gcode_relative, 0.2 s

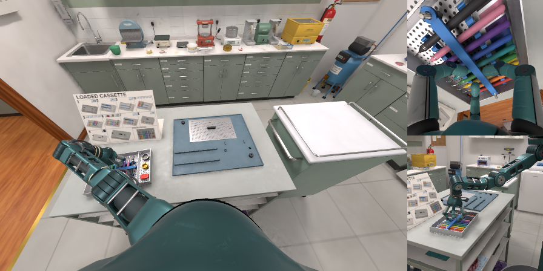R 395 478 41, -3 14 -99, -66 74 12, 32, tips 0 -24 137, 21 12 137, -21 12 137. Base. Camera 106 3 693, 63 2 -78, 3 -100 0

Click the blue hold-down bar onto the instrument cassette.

G91 G1 X-0.6 Y0.1 Z1.3 A0.0 B0.0 C0.0 S32.4
